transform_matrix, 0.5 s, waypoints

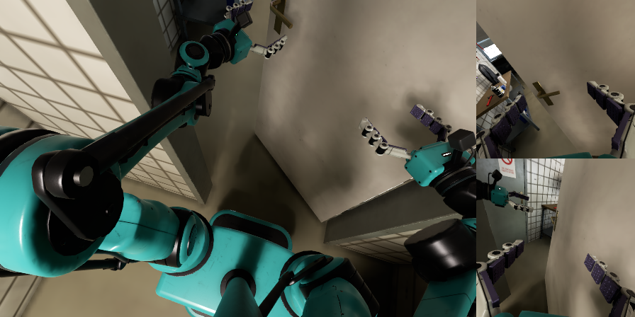R 401 -197 1189, 79 55 -26, 57 -82 -4, 116. L 591 120 1188, 89 -42 -19, -45 -86 -22, 116. Camera 27 18 1638, 37 12 -92, 31 -95 0
right matrix: 0.237 0.566 0.790 0.401 0.119 -0.824 0.555 -0.197 0.964 -0.038 -0.262 1.189; gripper: 0.116
left matrix: 0.076 -0.455 0.887 0.591 -0.284 -0.863 -0.418 0.120 0.956 -0.220 -0.195 1.188; gripper: 0.116

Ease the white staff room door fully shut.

right matrix: 0.358 0.759 0.544 0.330 0.355 -0.649 0.673 -0.150 0.864 -0.048 -0.502 1.124
left matrix: -0.005 -0.526 0.850 0.631 -0.661 -0.636 -0.398 0.105 0.750 -0.564 -0.345 1.161
